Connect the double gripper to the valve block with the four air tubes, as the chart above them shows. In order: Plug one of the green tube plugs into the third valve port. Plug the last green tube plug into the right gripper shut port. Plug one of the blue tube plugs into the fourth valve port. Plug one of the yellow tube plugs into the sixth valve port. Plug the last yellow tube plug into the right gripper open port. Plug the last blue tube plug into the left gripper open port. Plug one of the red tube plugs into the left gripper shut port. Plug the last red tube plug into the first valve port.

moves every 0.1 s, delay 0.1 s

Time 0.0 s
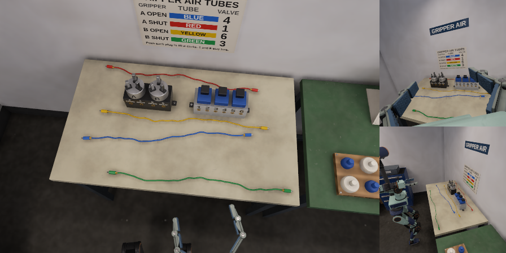C567 R505692273479507598597490522138e480707128

hold
B505500494
B516499479
B528497462
B536496451
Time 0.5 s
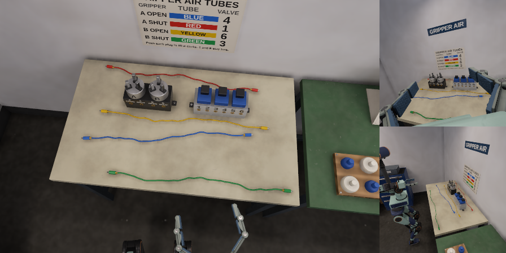C567 R506692274482507598598490519138e478707130

B536496453
B527497465
B513499483
hold
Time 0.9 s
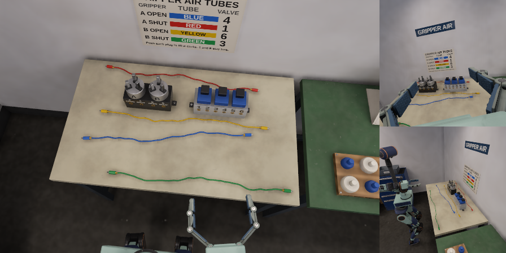C567 R517692282495507600599490505138e470707143

hold
hold
hold
hold
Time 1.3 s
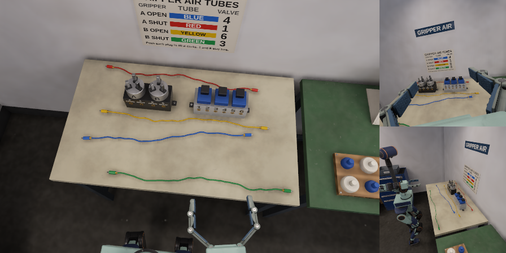C567 R517692282495507600599490505138e469707143

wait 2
R502501500499500499500
R504502501498500497500
R506504502497501495500
R508505502496501493500e500487504
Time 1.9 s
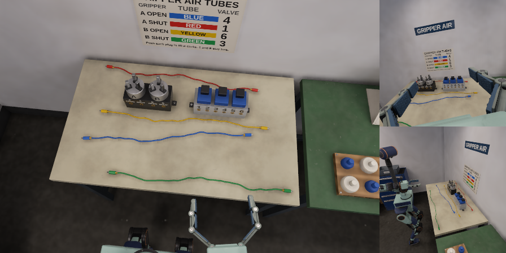C567 R518693282496509599599488506138e470706143

R510506501495501491500e499483505
R512508502494501490500e499481506
R514509502492501488500e501479508
R516509502491500486500e502477509
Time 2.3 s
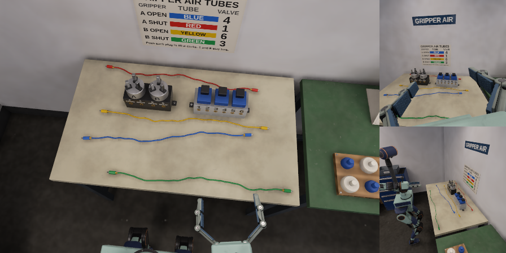C567 R522695283498516599597476505138e470700145

R518510502490500484500e501474511
R520511502489500483500e501471514
R522512501487499482500e501468516
R523512500486498480500e500467519
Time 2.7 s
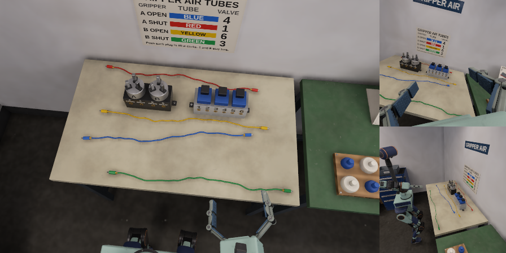C567 R530700283503530595589455511138e471689150

R525512499485497479500e500467521
R527512498483497478500e500466525
R528512498482495477500e499465528
R528511497480494477500e499464532
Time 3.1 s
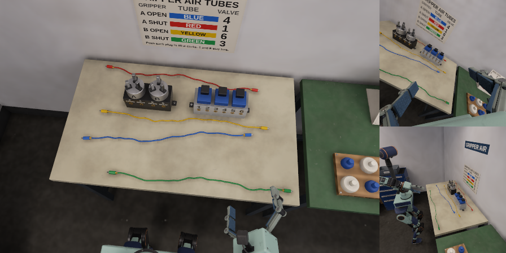C567 R542706283513551585567432531138e472675159

R529509496479493476500e499465534
R530507495477491476500e498466537
R531505494475489476500e498466542
R531503494474488476500e497469544
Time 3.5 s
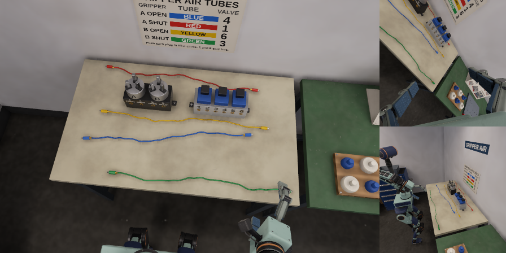C567 R555709281524570567535429561138e472660173

R532499493473487476500e496470547
R531495496472487478500e495473550
R529491501473487479500e494476554
R524489512478489482500e492480554
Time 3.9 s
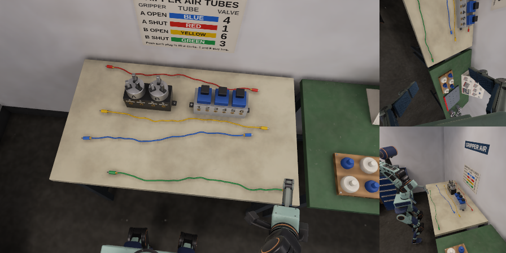C567 R567709278537581546502450587138e471647193

R517488529486493485500e491483556
R508491553500500491500e490487556
R500496570517508499500e491492550
R497500571528516505500e494497539
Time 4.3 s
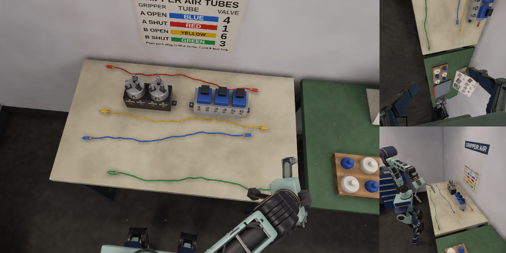C567 R575704295550578536485466593138e468640217

R498502560533521509500e497499527
R500503548535523512500
R505504538535525513500
R510507527533527514500
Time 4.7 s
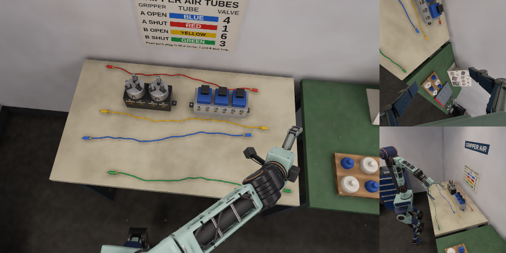C567 R575705320555564553519428567138e466639233

R514511517532529515500
R516515507530531515500e506503516
R518520498528531515500e509503514
R519524492527532515500
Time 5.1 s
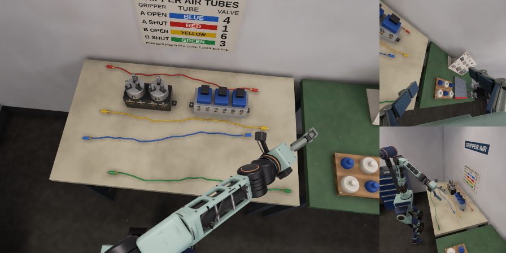C567 R581711327566553553555418514138e468640242

R518531488525533515500
R515534486522532514500
R512537483521531514500
R509541484520531513500e516508520
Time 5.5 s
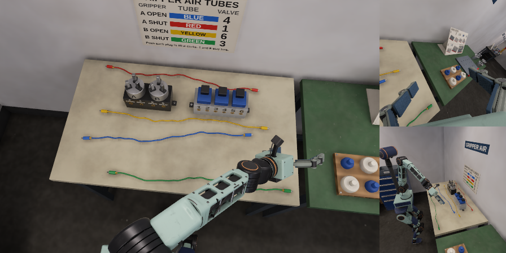C567 R588723322576552539565433463138e473642250

R506542484519530513500e520509518
R503544484518529513500e520510518
R499543487516527512500e519511517
R496544488514525511500e520512515
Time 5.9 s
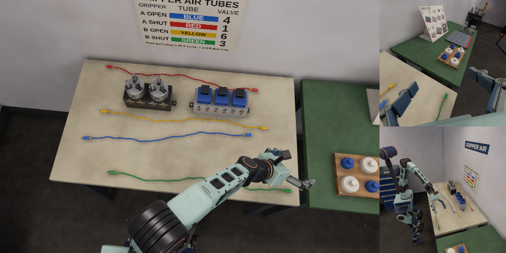C567 R591741315578559520548463420138e481646259

R494541489513523510500e519511513
R492537490511522509500e518510511
R491533492510520509500e516510508
R490531492508517508500e515509506
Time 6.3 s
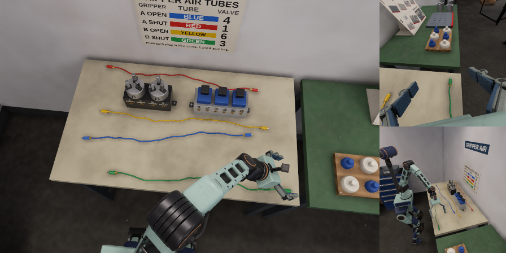C567 R588760310572569503515489402138e489651265

R491525493507514506500e512507505
R492519495505512505500e510506504
R494514497503508504500e508505502
R496509498502505503500
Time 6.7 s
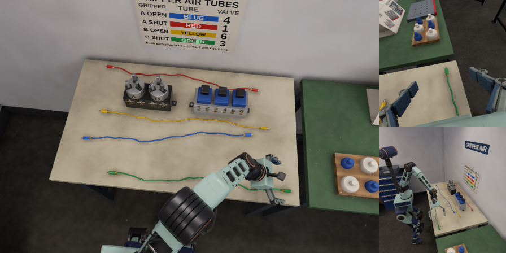C567 R584770307566575495495499400138e494655267

R498504498
hold
R500500500500500500500
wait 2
R503505499500500500460
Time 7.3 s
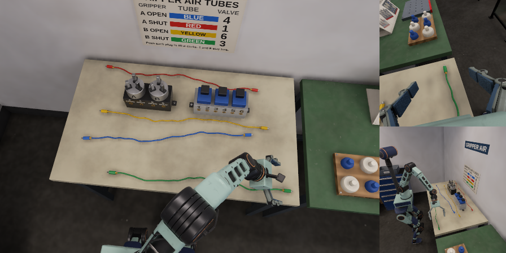C567 R584772307564577494491500400138e495655267

R507510498500500500460
R511513498500501500460
R512514497500501500460
R512515497500500500460
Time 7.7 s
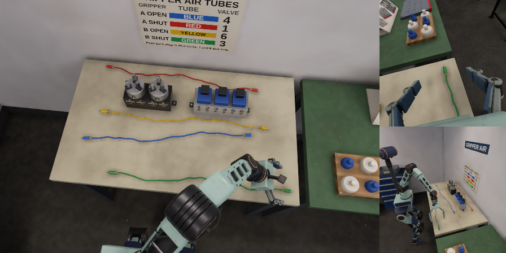C567 R586775306564577494491500400126e498658269

R512515497500500500460
R512515497500501499460
R511515497500501499460
R510515498500500500469
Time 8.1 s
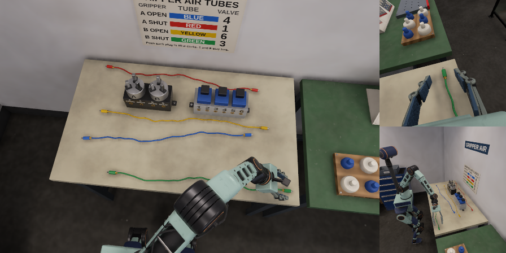C567 R592783305564576493490500401063e502662273

R510515498501500500482
R507515498
R504513499
R502510500
